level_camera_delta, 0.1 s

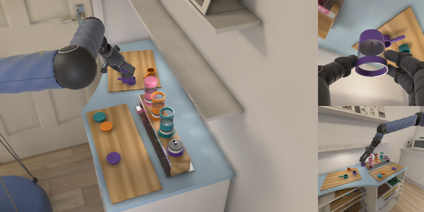R -166 974 1363, 33 82 46, -80 -2 60, 48, tips 0 -35 176, 15 34 178, -15 36 178. Camera 1152, -1 66 75, 100 1 0

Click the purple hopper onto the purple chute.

R503493445499498501485t500528491i500479494m500476494
